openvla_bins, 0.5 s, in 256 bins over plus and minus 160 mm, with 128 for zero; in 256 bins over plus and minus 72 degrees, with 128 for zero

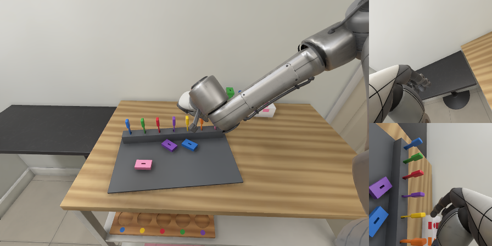R 42 -29 664, 37 37 86, -75 -42 50, 49, tips 11 6 134, 17 95 135, 7 47 80, -11 44 71. L -494 -9 361, 0 78 63, 31 60 -74, 104, tips 9 10 133, 25 -112 135, 7 -113 135, -11 -113 131. Base. Head -18 39. Camera 1350, 0 -77 -63

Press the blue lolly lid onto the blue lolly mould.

112 189 150 128 120 122 120 128 128 128 128 128 128 128 128 128 128 128 128 128 128 128 128 128 128 255 128 128 128 128 128 128 128 128 128 128 128 128 128 128 128 128 128
